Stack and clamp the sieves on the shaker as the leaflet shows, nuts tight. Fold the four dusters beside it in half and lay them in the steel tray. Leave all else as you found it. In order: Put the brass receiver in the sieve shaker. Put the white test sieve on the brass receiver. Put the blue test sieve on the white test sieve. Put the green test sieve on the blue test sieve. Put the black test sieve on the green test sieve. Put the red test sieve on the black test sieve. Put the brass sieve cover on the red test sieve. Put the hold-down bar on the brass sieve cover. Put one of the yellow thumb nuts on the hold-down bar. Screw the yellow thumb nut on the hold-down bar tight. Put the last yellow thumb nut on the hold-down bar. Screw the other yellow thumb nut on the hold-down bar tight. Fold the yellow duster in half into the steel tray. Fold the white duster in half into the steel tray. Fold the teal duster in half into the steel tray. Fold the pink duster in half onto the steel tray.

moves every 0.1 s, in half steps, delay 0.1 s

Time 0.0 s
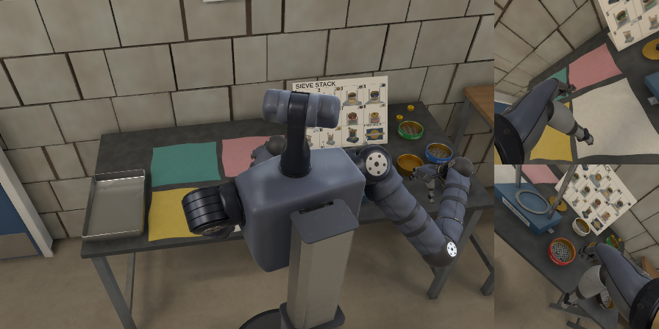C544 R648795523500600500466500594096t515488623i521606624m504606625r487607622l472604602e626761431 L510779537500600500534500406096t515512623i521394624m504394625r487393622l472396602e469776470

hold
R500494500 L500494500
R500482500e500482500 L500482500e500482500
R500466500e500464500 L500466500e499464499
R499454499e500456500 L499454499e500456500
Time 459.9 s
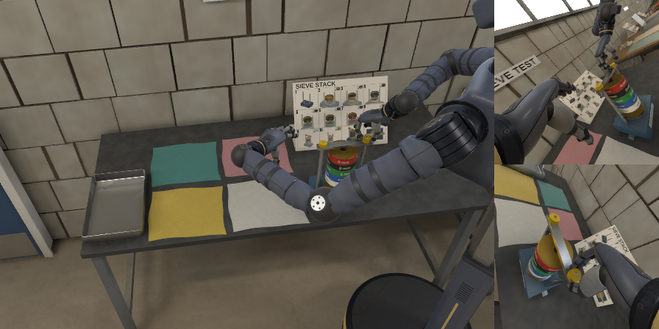C544 R598759554500600500422500563027t514522624i525561625m507567626r490543556l478542551e676708595 L524748529538582543446558439096t515512623i521394624m504394625r487393622l472396602e543718439

Rt501493500i500519500m499511500l500499503
Rt501496500i500522499m499508500r500498507l500499504
Ri498516499r500499504l500499502
Ri498506499l501498504
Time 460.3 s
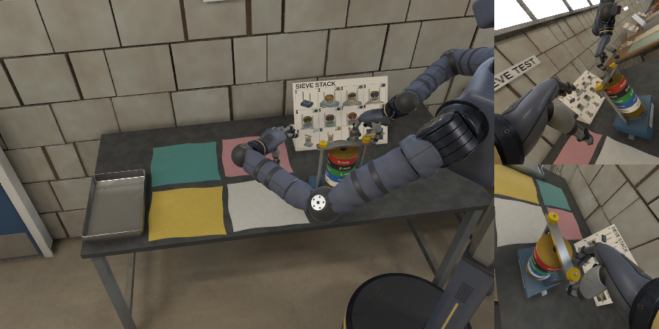C544 R598759554500600500423500563050t515516624i524583624m506578626r490541562l478540555e676708595 L524748529538582543446557439096t515512623i521394624m504394625r487393622l472396602e543718439

Ri499496501r500500502l501499504
Ri500493501r500500502
Ri501494501r500500502
R500498497500498500500r500500502l500500501
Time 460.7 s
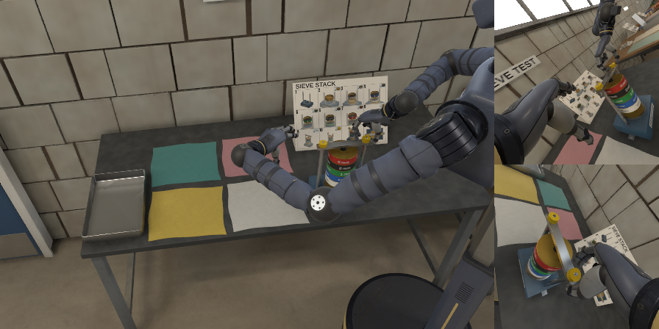C544 R598759554500600500423500563047t515516624i523579625m506578626r490541564l479539559e676708595 L524748529538582543446558439096t515512623i521394624m504394625r487393622l472396602e543718439

R500498497500490500500
R499500499500478500500
R500500500500466500500e522470518
R501500499500456500500i500499500
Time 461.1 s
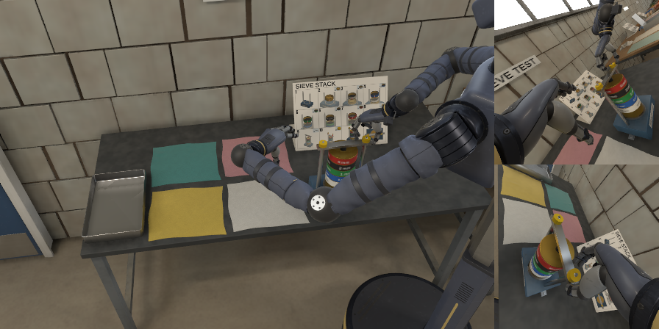C544 R598759554500600500414500551048t515516624i523579625m506578626r490541566l478539559e678705598 L524748529538582543446558439096t515512623i521394624m504394625r487393622l472396602e543718439

R500500497500446500500
R500500494497440500500i502496500
R501498489497444500500i502496500
R501498483497454500500i503495500
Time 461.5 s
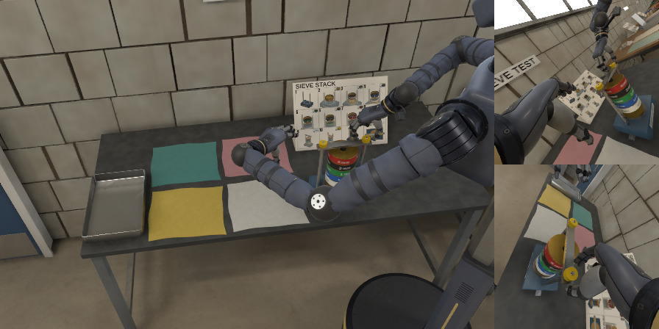C544 R598759556500600501402500518048t515516624i520581625m506578626r490541566l478539559e684698601 L524748530538582543446557438096t515512623i521394624m504394625r487393622l472396602e543718440

R500498479497466500500i504494500e504476510
R503498476496476501500i505493499e500482506
R503498473496484501500
Ri506493499
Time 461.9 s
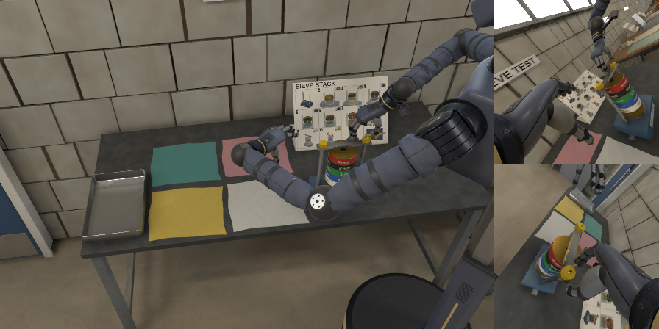C544 R598759557500600502400500499048t515516624i519579625m506578626r490541566l478539559e686693603 L524749530538582543446557438096t515512623i521394624m504394625r487393622l472396602e543718440

Ri507493499
Ri507493500
Rt500504500i507495500m501495499
Rt500505500i505496500m501494499
hold
Rt500504500i504497500m500495500
